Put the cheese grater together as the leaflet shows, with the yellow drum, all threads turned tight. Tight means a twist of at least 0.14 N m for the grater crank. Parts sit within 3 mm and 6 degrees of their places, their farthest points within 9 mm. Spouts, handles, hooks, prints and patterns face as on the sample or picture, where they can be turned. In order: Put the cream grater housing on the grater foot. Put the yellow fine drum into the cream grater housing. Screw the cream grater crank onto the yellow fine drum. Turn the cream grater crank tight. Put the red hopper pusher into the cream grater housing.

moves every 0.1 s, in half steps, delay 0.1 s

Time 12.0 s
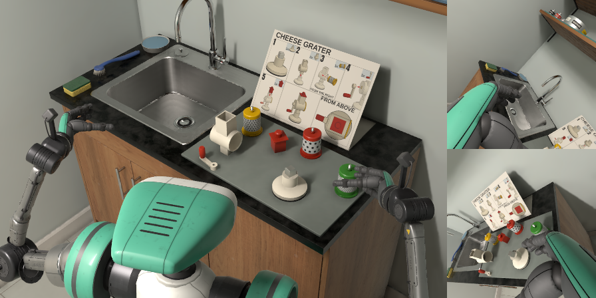C539 R570728496420527554560533573096t515488623i521606624m504606625r487607622l472604602e590773398 L413713546577523559562497421096t515512623i521394624m504394625r487393622l472396602e357779482

hold
R500494498 L500494498
R497480496e498482498 L497480496e510490513
R497462496502500500500e495464495 L497464496502500500500e515478516
R499448496e497448492 L497450494e512462514
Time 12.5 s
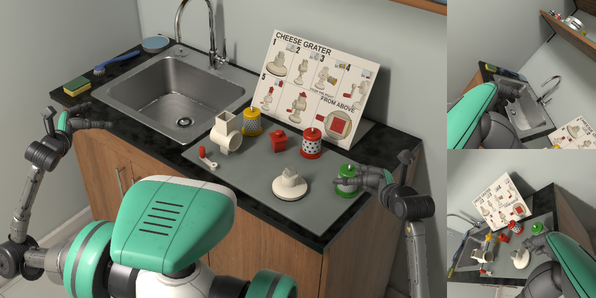C539 R570724496420527554560533573096t515488623i521606624m504606625r487607622l472604602e590772398 L413710545577522559561497421096t515512623i521394624m504394625r487393622l472396602e358778483

R499450496e499444492 L499450496e508456513
R500452500e499444492 L500450500e508456511
R500460502e497452492 L500460502e509462505
R500462502e497454492 L500462502e509466503
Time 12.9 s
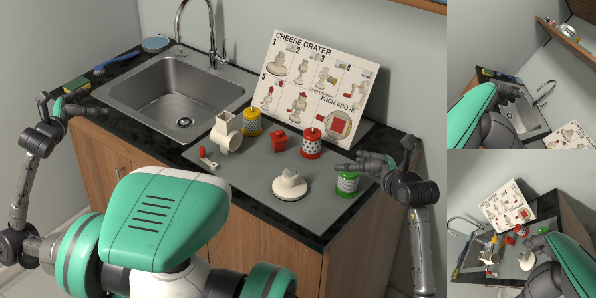C539 R570713496420526554560533573096t515488623i521606624m504606625r487607622l472604602e590760396 L412699545577522560561498421096t515512623i521394624m504394625r487393622l472396602e360769486

R500464502e497454492 L500462502e509466503
R502464502e497452492 L500462502e511466504
R502466502e497454492 L500464502e515468508
R500472502498500500500e495460493 L500472502e520476509
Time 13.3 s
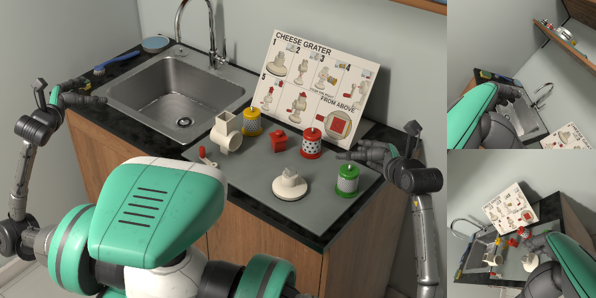C539 R570705496420526554560533573096t515488623i521606624m504606625r487607622l472604602e589750394 L413691545577522560561498421096t515512623i521394624m504394625r487393622l472396602e362761487

R501486504e495476495 L503486504498500500500e524492508
L503498504e517500507
R502502502 Le507502505
R500502500
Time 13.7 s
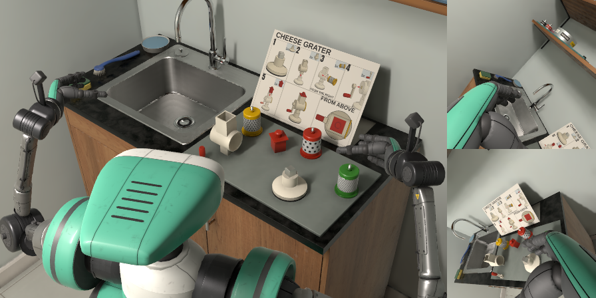C539 R570703496420527553560533573096t515488623i521606624m504606625r487607622l472604602e588744393 L413688546577523559561497421096t515512623i521394624m504394625r487393622l472396602e366758489

hold
hold
B502502496
B506507486
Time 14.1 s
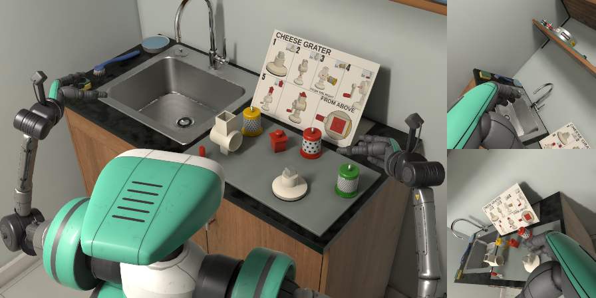C539 R570703496420527554560533573096t515488623i521606624m504606625r487607622l472604602e588744393 L413688546577523559561497421096t515512623i521394624m504394625r487393622l472396602e366758489

B511513473
B517519460
B523524448
B527528439
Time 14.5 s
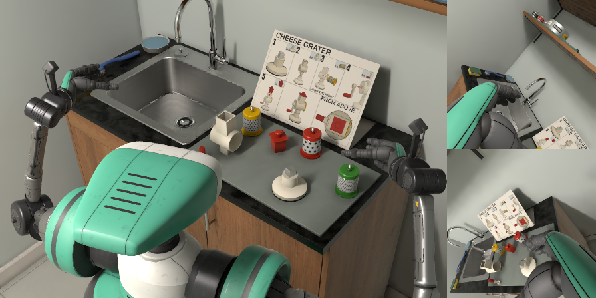C539 R574703493425526561566533567096t515488623i521606624m504606625r487607622l472604602e583744390 L422688557582523552554498416096t515512623i521394624m504394625r487393622l472396602e369758502

B530531432
B532533427
B533534425
B532534426
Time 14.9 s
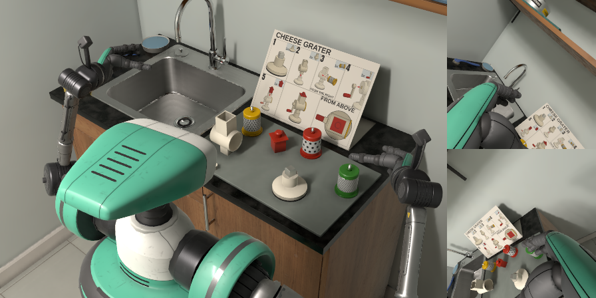C539 R580703487440527575579533551096t515488623i521606624m504606625r487607622l472604602e568744384 L444688582592523533535497406096t515512623i521394624m504394625r487393622l472396602e381758537

B531532430
B528529436
B524525444
B519521454
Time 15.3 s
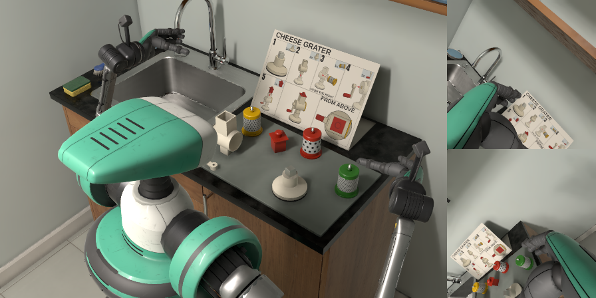C539 R584703481456527586588533534096t515488623i521606624m504606625r487607622l472604602e551744381 L471689601596523514515497401096t515512623i521394624m504394625r487393622l472396602e400758570

B514516466
B508510480
hold
hold
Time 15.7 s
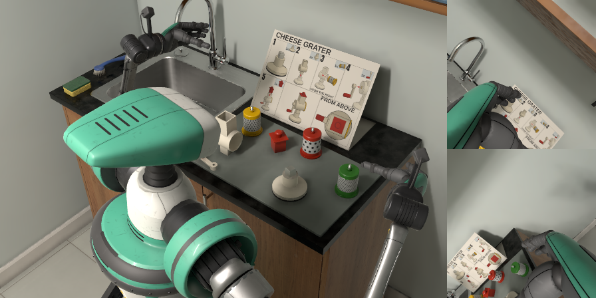C539 R586703477464527589590533526096t515488623i521606624m504606625r487607622l472604602e542744381 L484689607597523505506497400096t515512623i521394624m504394625r487393622l472396602e413758585

hold
hold
hold
hold
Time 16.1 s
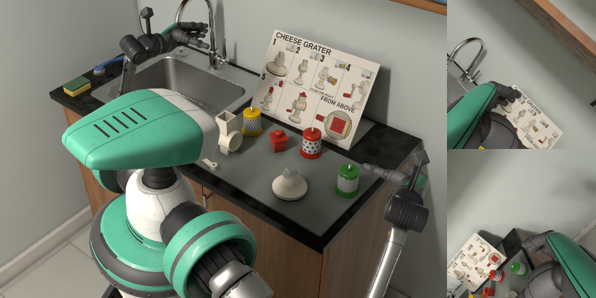C539 R586703476464527589590533527096t515488623i521606624m504606625r487607622l472604602e542744381 L483688605597523505506497400096t515512623i521394624m504394625r487393622l472396602e413758585

hold
hold
hold
hold
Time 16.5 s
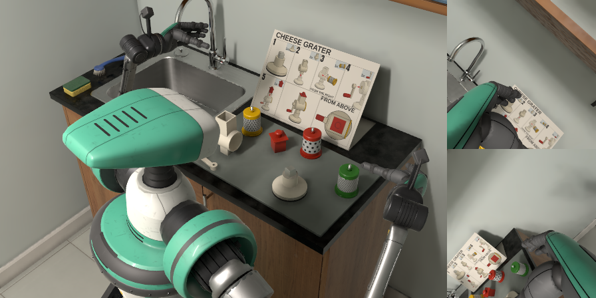C539 R586703476464527589590533527096t515488623i521606624m504606625r487607622l472604602e542744381 L483688606597523505506497400096t515512623i521394624m504394625r487393622l472396602e413758585

hold
Rr500497501
Ri501500500m501500500r500476499l501488505
Ri502500500m502500500r501442481l504457504
Rr502440455l507437481
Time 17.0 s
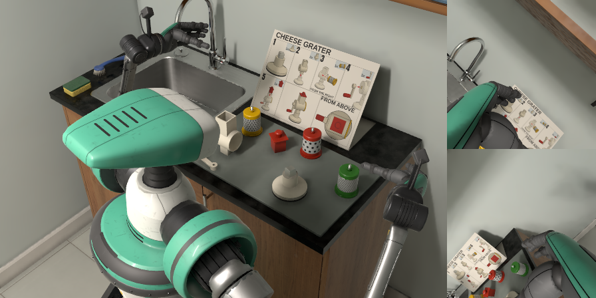C539 R586703476464527589590533527096t515488623i522605624m504606625r487591622l473597606e542744381 L483688606597523505506497400096t515512623i521394624m504394625r487393622l472396602e413758585

Ri502500500r503461449l506449456
Rr502489464l503477457
Rl500498474
Rr500500495l500501494
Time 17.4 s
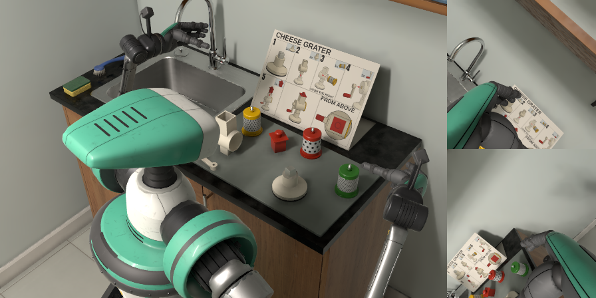C539 R586703476464527589590533527096t515488623i524605624m506606625r490540570l479538565e542744381 L483688606597523505506497400096t515512623i521394624m504394625r487393622l472396602e413758585

R498502502t500503501i500495501m500496500l500501496 L500502500t500497501i500503501m500504500r500504500l500503502
R496508511498500502500t500505501m500495500 L499514504500504502500t500491501i500509501m500509500r500510500l500507504
R489518522495500505500m500495500r500500499 L500528510503510506500t500488501i500511501m500512500r500512500l500509504
R482530537493500507500t500505501i500497500 L499548518503518508500t500489500i500510500m500511500r500511500l501508504
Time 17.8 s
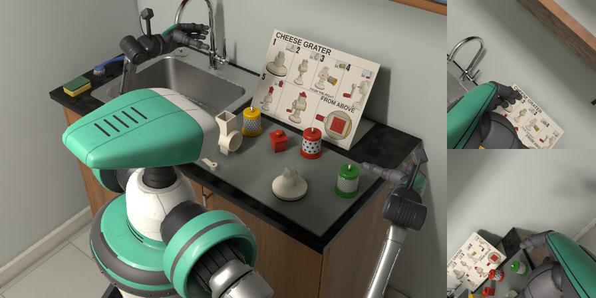C539 R585704478464527589590535526095t515491624i524601625m506602625r490540567l478539560e542744381 L483690606597524503504498400091t515506624i521401626m504400625r488400622l472400605e413760585

R476540551489498510500t500501500i500499500 L498564525504524510500t500493501i500503500m500501500r500505500l500504502
R472550563488498512500i500501500 L497580531506530513500t500499500m500501500r500501500l500502501
R469558570486498512500 L496590537507532515500t500494500i500502500m500502500r500501500
R467560572486498514500 L494592539507532515500t500483500i500509501m500506500
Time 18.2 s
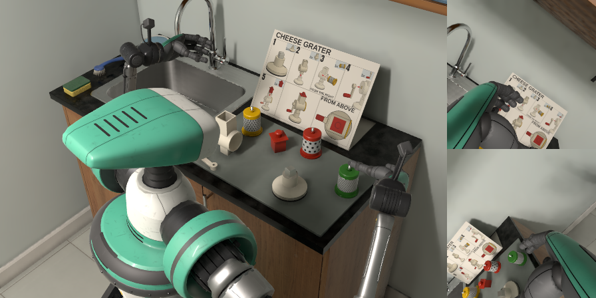C539 R579714490460531586587544524092t515494624i524600625m506601625r490540566l478539559e543739380 L483706611594532486484501401077t515498625i521406626m504405625r488407622l472406608e416772577

R467560572486500514500 L496592537507534515500t500501500i500499500m500501500r500501500
R465562574486500514500 L499594533507534517500t500505500i500500499m500501500r500501500
R465562574484498515500 L503594528507534517500i500497499m500499500
R465560573484498515500 L509594519507534517500
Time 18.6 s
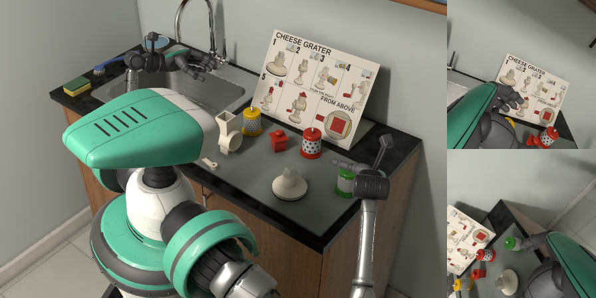C539 R572728505456536582581555520092t515493624i524601625m506601625r490540566l478539559e550742390 L482727618583543464460502409072t515495625i521409625m504409625r488408622l472407608e416779570

R467558570486498512500 L516590512509534517500
R471552561488500512500 L519580503508530515500
R476544551489500510500 L519564495506526511500
R483530535493500507500 L517544491503518508500
